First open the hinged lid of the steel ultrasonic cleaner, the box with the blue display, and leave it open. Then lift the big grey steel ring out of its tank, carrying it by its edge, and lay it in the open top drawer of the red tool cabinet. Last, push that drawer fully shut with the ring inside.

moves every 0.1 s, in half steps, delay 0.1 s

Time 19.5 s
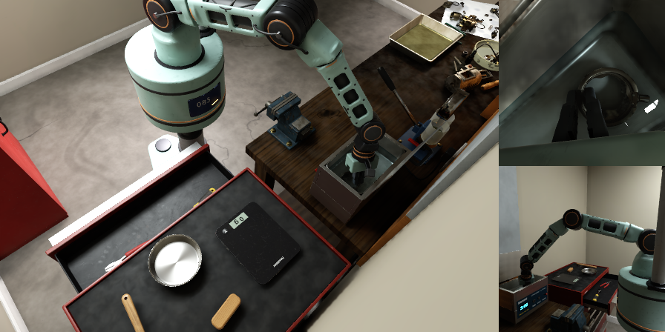C557 R600737380507594467402500478010e532617429

R501466504
R503442508
R506422511
R508402511
R508388511
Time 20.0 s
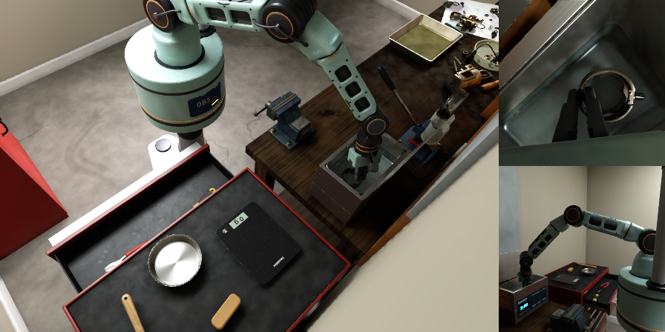C557 R601729381508594467403500478010e531613430

R508386511
R507390512
R507408510e485448516
R506428508
R503454508
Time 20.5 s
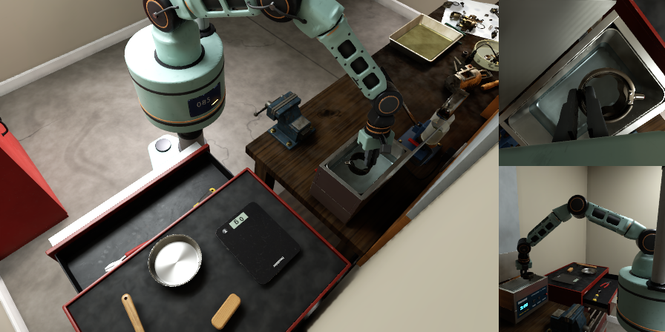C557 R603710383507594467402500478010e527600432

hold
R500488503
hold
hold
hold
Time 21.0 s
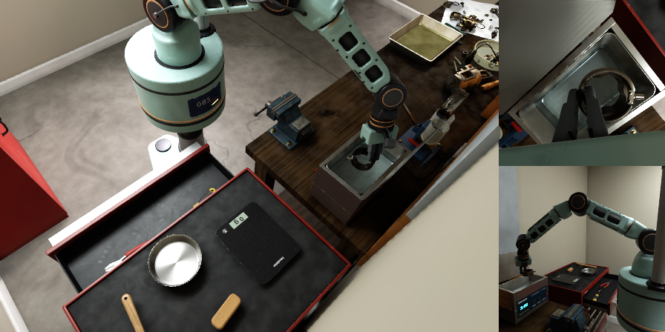C557 R603706384507594467402500478010e526597433

hold
hold
hold
hold
hold
